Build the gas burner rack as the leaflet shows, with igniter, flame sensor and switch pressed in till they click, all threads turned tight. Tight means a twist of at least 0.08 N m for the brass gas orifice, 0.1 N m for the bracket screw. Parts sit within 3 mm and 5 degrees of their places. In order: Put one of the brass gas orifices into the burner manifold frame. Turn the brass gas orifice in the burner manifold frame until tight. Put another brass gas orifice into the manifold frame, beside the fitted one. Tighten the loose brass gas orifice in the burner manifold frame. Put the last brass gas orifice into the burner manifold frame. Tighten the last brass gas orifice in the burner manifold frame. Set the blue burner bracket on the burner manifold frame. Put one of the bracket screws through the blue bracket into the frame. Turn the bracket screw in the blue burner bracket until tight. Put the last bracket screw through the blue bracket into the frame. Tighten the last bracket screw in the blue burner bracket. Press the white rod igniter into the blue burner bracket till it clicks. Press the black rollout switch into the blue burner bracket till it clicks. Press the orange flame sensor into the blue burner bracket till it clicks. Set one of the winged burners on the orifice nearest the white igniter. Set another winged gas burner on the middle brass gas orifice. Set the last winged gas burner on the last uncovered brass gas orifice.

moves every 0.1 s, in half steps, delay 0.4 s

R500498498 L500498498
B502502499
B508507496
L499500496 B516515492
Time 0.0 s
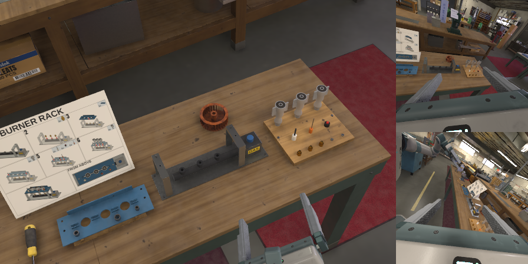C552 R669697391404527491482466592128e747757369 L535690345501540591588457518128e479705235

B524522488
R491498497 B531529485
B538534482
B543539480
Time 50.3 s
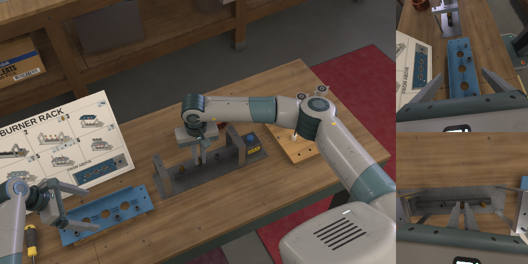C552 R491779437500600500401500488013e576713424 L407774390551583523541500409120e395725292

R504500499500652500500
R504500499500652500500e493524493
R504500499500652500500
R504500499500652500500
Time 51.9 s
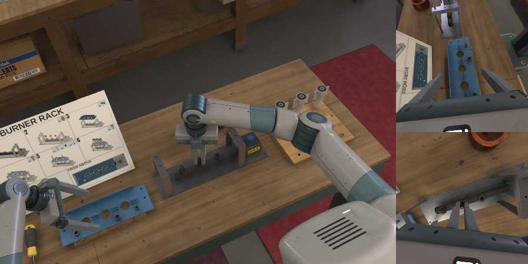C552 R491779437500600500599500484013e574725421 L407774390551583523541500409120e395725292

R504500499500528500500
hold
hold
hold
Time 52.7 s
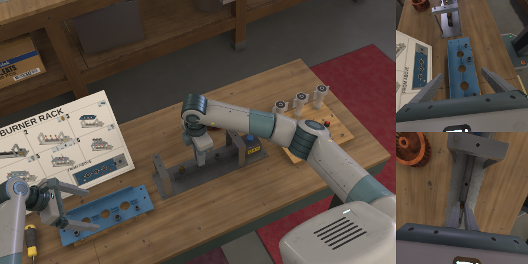C552 R491779437500600500546500411013e573730419 L407774390551583523541500409120e395725292

R502498498500480500500e499480506
R502498498500436500500e507444519
R502498500500392500500
R504496501500362500500
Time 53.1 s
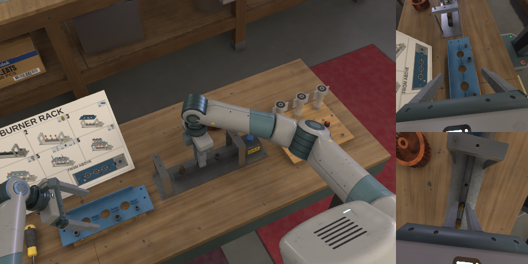C552 R491779437500600500545500411023e573730419 L408774391551583523541500409120e395725292

R504496499500352500500
R502496500500348500500
R502498498500346500500
R502498498498346500500
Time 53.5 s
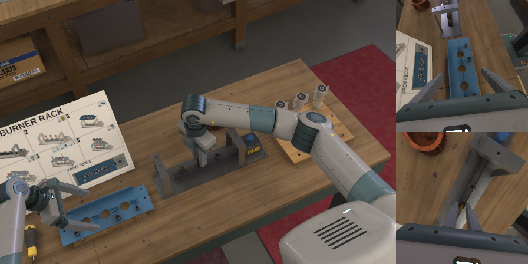C552 R491779437500600500575500434023e574724422 L408774390551583523541500409120e395725292

R504498499498346500500
R504498499498348500500
R502496500500350502500
R502498498500352500500
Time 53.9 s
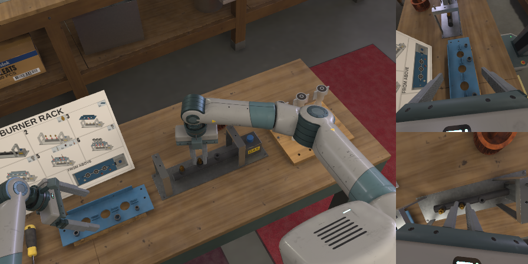C552 R491779437501600501599499514023e575719423 L407774390551583523541500409120e395725292

R502496498500354500500
R502496500500354500500
R502496500500354500500
R504498499500354500500
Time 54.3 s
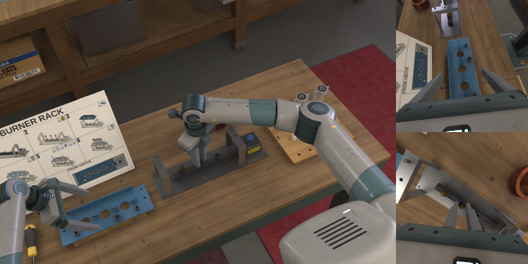C552 R491779437500600500554500584023e575716424 L407774390551583523541500409120e395725292

R504498497500354500500
R502498498498352500500
R502498498498352500500
R502498500500352500500
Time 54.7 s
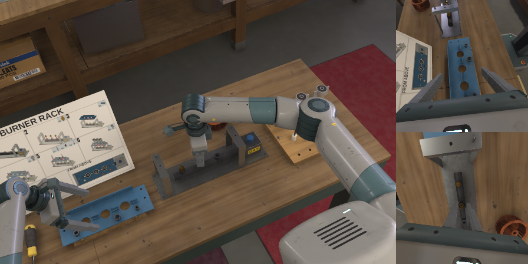C552 R491779437500600500475500597023e576713424 L407774390551583523541500409120e395725292

R502498500500354500500
R504498499500354500500
R504498497500354500500
R504498497500354500500
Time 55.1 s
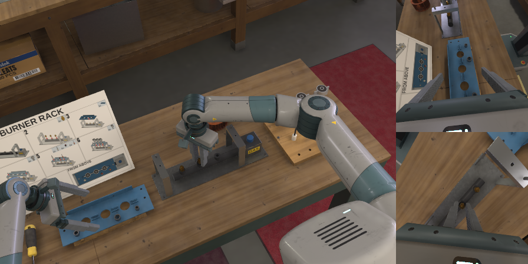C552 R491779437500600500411500546023e576711425 L407774390551583523541500409120e395725292

R502496500500354500500
R502496500500378500500
R502498500500422500500
R502498498500462500477
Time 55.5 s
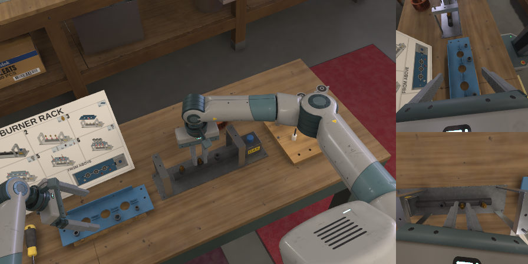C552 R491779437500600500406500466023e576709425 L407774390551583523541500409120e395725292

hold
hold
hold
R504498499500526500500
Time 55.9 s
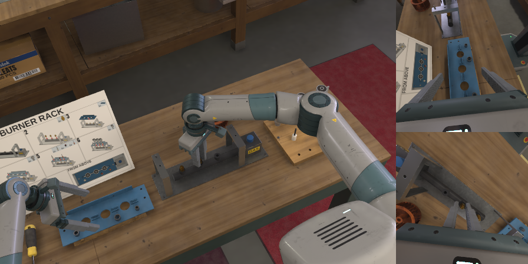C552 R491779437500600500444500417021e576708425 L407774390551583523541500409120e395725292

R504498499500570500500
R504498499500612500500
R504498499500634500500
R504498499500642500500
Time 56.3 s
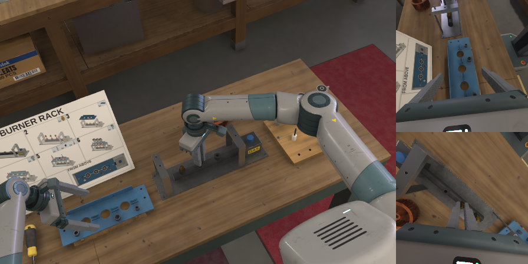C552 R491779436500600500446500416013e576708425 L407774390551583523541500409120e395725292

R504498499500646500500
R504498499500648500500e495516497
R504498499500648500500
R504498499500646500500
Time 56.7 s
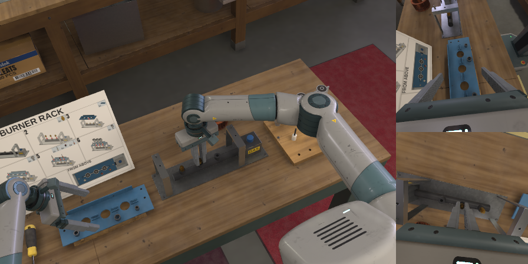C552 R491779436500600500408500460013e576709425 L407774390551583523541500409120e395725292

R504498499500646500500
R504498499500646500500
R504498499500648500500
R504498499500648500500
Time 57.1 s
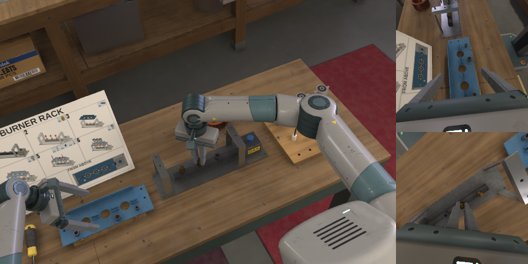C552 R491779436500600500409500541013e576711425 L407774390551583523541500409120e395725292

R504498499500648500500
R504498499500646500500
R504498499500646500500e489524494
R504498499500646500500
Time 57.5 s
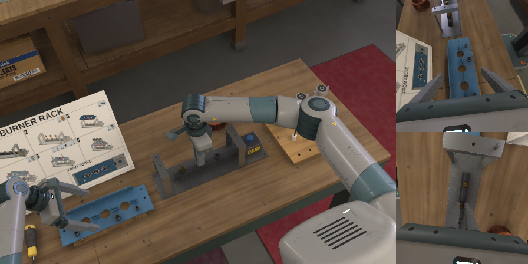C552 R491779437500600500469500595013e576712424 L407774390551583523541500409120e395725292

R504498499500648500500
R504498499500648500500
R504498499500648500500
R504498499500650500500
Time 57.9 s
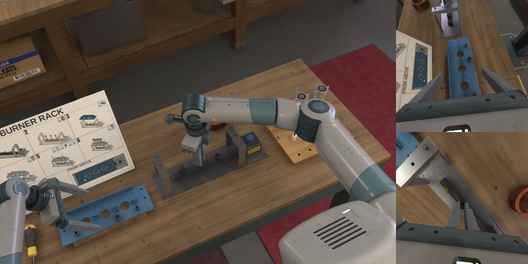C552 R491779437500600500549500587013e576715424 L407774390551583523541500409120e395725292

R504498499500652500500
R504498499500654500500
R504498499500654500500
R504498499500654500500
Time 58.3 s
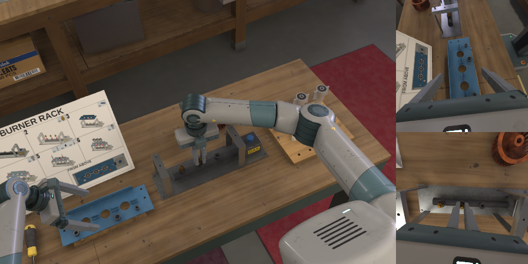C552 R491779437500600500598500522013e576718423 L407774390551583523541500409120e395725292

R504498499500624500500
R504498499500578500500
hold
hold
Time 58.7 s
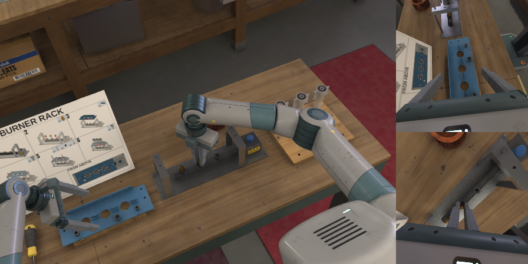C552 R491779437500600500580500440013e575721423 L407774390551583523541500409120e395725292

hold
hold
R504498499500498500510
hold
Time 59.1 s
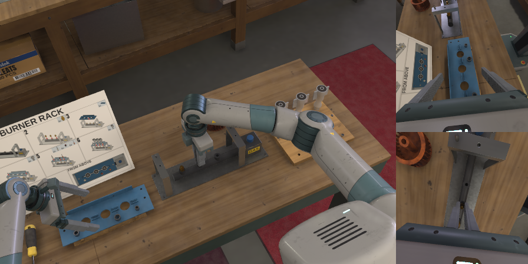C552 R491779437500600500546500411013e575724422 L407774390551583523541500409120e395725292

hold
hold
R502498498500490500500
R502498498500448500500
